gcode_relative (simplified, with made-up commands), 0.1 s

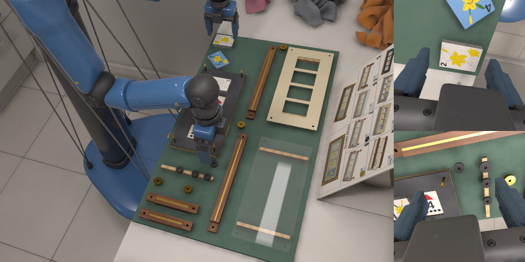R 456 -232 120, 0 0 -100, 0 -100 0, 94. L 341 234 78, 0 0 -100, -100 -1 0, 79. Base. Camera 725 -796 1074, -28 51 -82, 94 33 -11

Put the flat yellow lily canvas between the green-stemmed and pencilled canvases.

T2 G91 G1 X-0.7 Y2.4 Z-9.3
